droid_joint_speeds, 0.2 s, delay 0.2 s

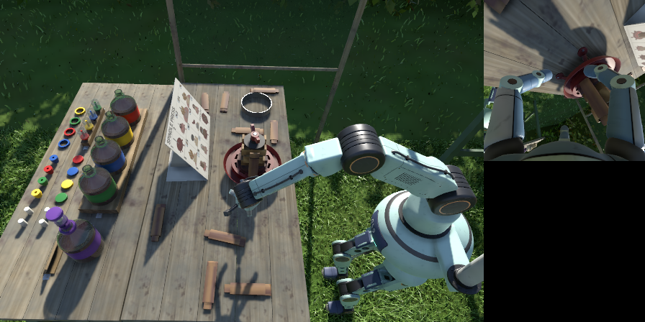R joints -3 49 80 -35 53 105, 580 -87 153, -1 -45 -89, 19 -88 44, 108, tips 0 -30 146, 37 21 147, -98 57 127. Torso joints 300. Base. Camera 602 507 1165, 0 -61 -79, -100 -4 3

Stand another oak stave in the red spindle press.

[-0.01, 0.33, -0.27, 0.88, -0.24, 0.98, 0.24, 0.000, 0.000, 0.000, 0.000, 0.000, 0.000, 0.000, 0.000, 0.000, 0.000, 0.000, 0.000, 0.00]
